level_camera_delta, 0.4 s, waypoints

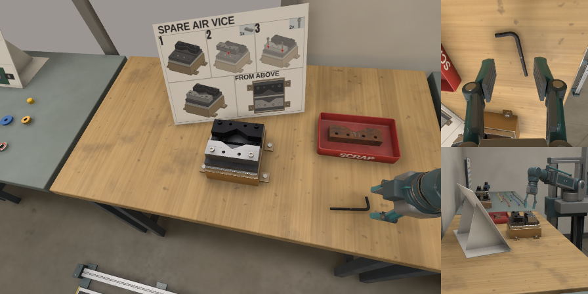R 278 559 178, -11 97 21, -26 17 -95, 45. Base. Camera 638, -11 84 52, 99 12 0

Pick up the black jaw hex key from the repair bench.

R511507493505476495500 B500500500
